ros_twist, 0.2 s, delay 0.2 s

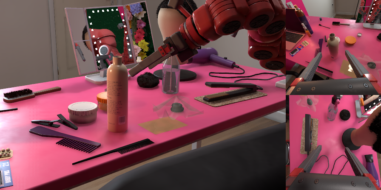R 662 42 964, 19 38 -90, 98 -16 14, 80. L 462 605 930, 74 31 -60, 39 -92 0, 80. Camera -159 1105 1111, 74 -60 -30, -62 -78 2

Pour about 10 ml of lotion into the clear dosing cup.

finished: true
